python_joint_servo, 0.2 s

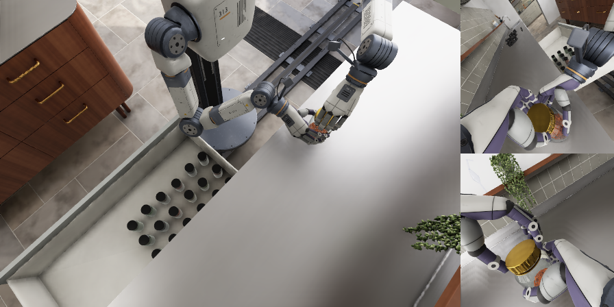R joints 14 12 -32 125 -12 -65 103, 559 -35 954, 58 70 -41, 77 -64 0, 70, tips 16 5 125, 22 91 126, 5 91 125, -12 91 121, -28 88 110. L joints 94 23 -87 83 110 -62 -28, 556 -36 1016, 0 0 -100, -8 100 -1, 59, tips 16 -9 124, 21 -82 126, 4 -83 126, -13 -77 121, -28 -78 109. Torso joints 652. Camera 623 -508 1750, -26 23 -94, 73 68 -4
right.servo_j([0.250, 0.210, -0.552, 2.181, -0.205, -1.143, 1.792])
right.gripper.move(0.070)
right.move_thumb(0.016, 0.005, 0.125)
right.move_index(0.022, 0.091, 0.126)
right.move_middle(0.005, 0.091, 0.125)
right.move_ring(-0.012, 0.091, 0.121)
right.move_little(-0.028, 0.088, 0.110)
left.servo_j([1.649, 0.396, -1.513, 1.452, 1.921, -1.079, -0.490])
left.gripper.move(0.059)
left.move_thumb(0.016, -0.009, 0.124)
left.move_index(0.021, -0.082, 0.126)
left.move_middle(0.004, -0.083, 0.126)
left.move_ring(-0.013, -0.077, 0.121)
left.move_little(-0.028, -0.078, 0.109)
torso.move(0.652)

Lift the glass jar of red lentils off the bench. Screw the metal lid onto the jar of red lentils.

right.servo_j([0.248, 0.213, -0.552, 2.177, -0.201, -1.139, 1.790])
right.gripper.move(0.056)
right.move_thumb(0.015, 0.050, 0.115)
right.move_index(0.021, 0.065, 0.124)
right.move_middle(0.005, 0.077, 0.124)
right.move_ring(-0.012, 0.084, 0.121)
left.servo_j([1.585, 0.275, -1.413, 1.204, 2.080, -1.369, -1.020])
left.gripper.move(0.044)
left.move_thumb(0.018, -0.054, 0.112)
left.move_index(0.020, -0.056, 0.121)
left.move_middle(0.005, -0.067, 0.122)
left.move_ring(-0.012, -0.072, 0.121)
